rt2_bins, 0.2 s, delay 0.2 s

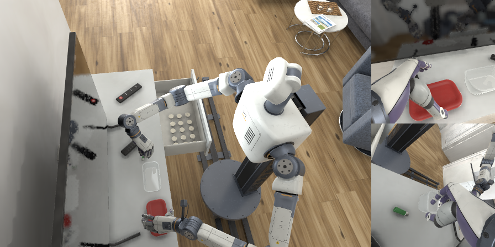R 567 -146 317, 22 30 -93, -80 60 0, 13, tips 15 27 124, 15 66 126, 6 44 74, -10 41 65, -21 39 59. L 580 160 312, 9 -58 -81, -99 4 -14, 96, tips 15 19 119, 21 -112 122, 4 -113 121, -12 -114 118, -28 -111 98. Base. Camera 614 446 1568, -21 -49 -85, -95 31 6

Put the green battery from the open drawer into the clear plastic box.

0 128 127 103 127 127 131 210 128 128 128 128 128 128 128 128 128 128 128 128 128 128 128 128 128 128 128 128 128 0 128 128 128 128 128 128 128 128 128 128 128 128 128 128 128 128 128 128
